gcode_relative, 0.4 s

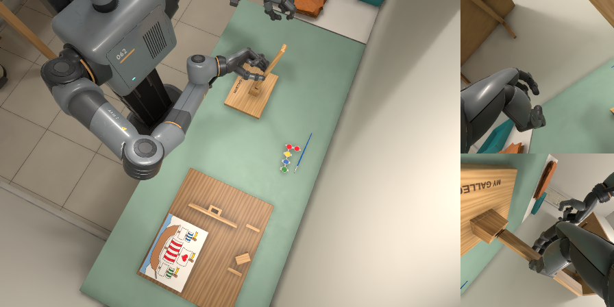R 436 218 908, 95 24 -19, -25 97 -1, 18, tips 16 29 123, 25 64 125, 6 63 125, -13 42 56. L 377 430 930, 56 15 -82, -79 -21 -58, 11, tips 17 -27 107, 26 -66 109, 6 -44 75, -13 -40 67. Camera 636 -241 1654, -15 21 -97, 79 61 1

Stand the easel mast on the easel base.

T1 G91 G1 X-2.0 Y0.1 Z-8.5 A0.0 B0.0 C0.0 S2.6
